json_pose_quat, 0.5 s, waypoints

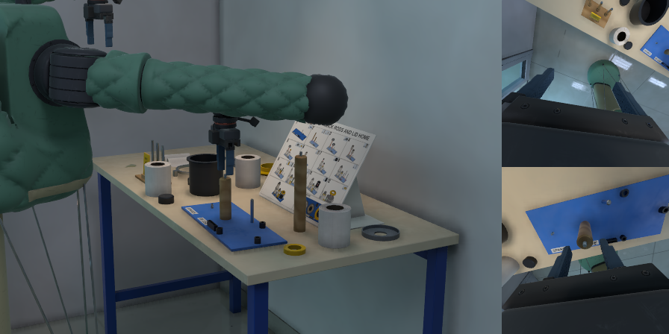R 573 -126 160, 0 0 -100, -26 -97 0, 53. L 485 421 485, 0 0 -100, 0 -100 0, 110. Base. Camera -720 -1828 697, 61 75 -24, 78 -63 0
{"right": {"position": [0.573, -0.126, 0.160], "rotation": [0.000, -0.992, 0.129, 0.001], "gripper": 0.053}, "left": {"position": [0.485, 0.421, 0.485], "rotation": [0.000, 1.000, 0.000, -0.001], "gripper": 0.110}, "base": [0.000, 0.000, 0.000]}

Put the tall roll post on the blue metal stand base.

{"right": {"position": [0.601, -0.173, 0.216], "rotation": [-0.001, -0.983, -0.184, 0.001], "gripper": 0.060}}
